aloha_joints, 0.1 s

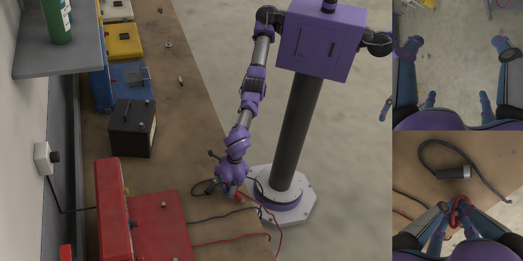R joints 59 -7 43 133 119 27, 792 -178 37, 9 -3 -100, -47 88 -7, 0, tips 0 -7 182, 9 4 183, -4 8 182, -14 -1 176. L joints 25 115 135 -114 88 -69, 474 416 384, 55 20 -81, 10 -98 -18, 195, tips 0 110 179, 110 0 179, 0 -110 179, -110 0 179. Camera 1775 34 1355, -67 -24 -70, -37 93 3
[0.429, 1.999, 2.355, -1.983, 1.542, -1.210, 1.00, 0.000, 0.110, 0.179, 0.110, 0.000, 0.179, 0.000, -0.110, 0.179, -0.110, 0.000, 0.179, 1.026, -0.129, 0.748, 2.329, 2.080, 0.466, 0.00, 0.000, -0.007, 0.182, 0.009, 0.004, 0.183, -0.004, 0.008, 0.182, -0.014, -0.001, 0.176]

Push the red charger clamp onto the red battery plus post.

[0.428, 2.000, 2.355, -1.983, 1.541, -1.209, 1.00, 0.000, 0.110, 0.179, 0.110, 0.000, 0.179, 0.000, -0.110, 0.179, -0.110, 0.000, 0.179, 0.998, -0.127, 0.777, 2.326, 2.082, 0.461, 0.00, 0.000, 0.011, 0.172, -0.019, 0.000, 0.168, 0.000, -0.015, 0.168, -0.001, 0.000, 0.169]
